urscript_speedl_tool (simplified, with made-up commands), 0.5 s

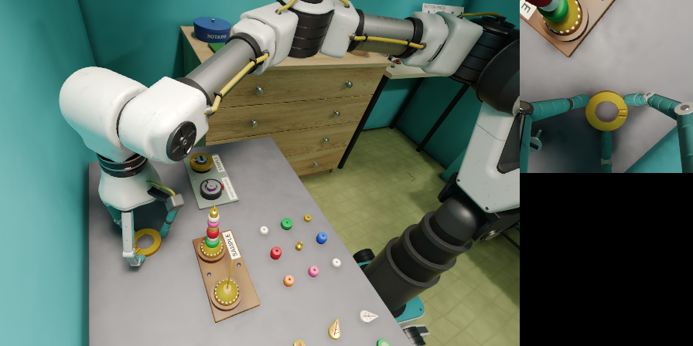R -146 481 272, -1 100 -1, -82 -1 -57, 53, tips 0 -32 199, 28 17 200, -29 17 199. Base. Camera 493, 11 70 71, 99 -15 0

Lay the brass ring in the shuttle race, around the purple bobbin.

speedl(in_tool([-0.021, -0.063, -0.102, 0.01, -0.02, 0.32]), a=5)
rq_move(201)
set_thumb([0.000, 0.004, -0.002])
set_index([-0.006, -0.004, -0.002])
set_middle([0.006, -0.002, -0.002])
set_base([0.000, 0.000, 0.000])
